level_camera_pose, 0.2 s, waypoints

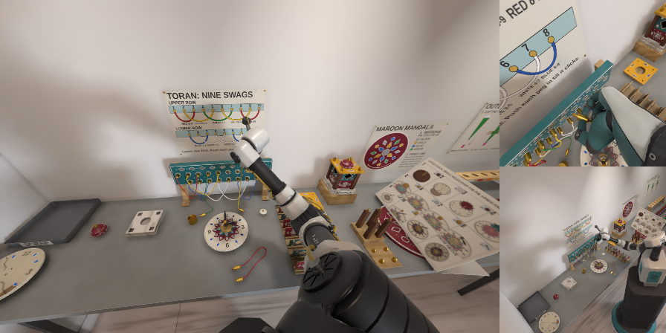R -46 421 614, -68 69 24, 68 48 56, 1, tips 17 34 106, 18 57 108, 6 45 63, -10 43 56, -22 42 51. Base. Head -45 35. Camera 717, 0 58 82, 100 0 0
R489605404432569524568548556001t500500500i500500500m500500500r500500500l500500500 B500500500 E500500

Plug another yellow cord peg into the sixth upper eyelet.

R503608407446573542583540538000t502507497i502491495m500501500
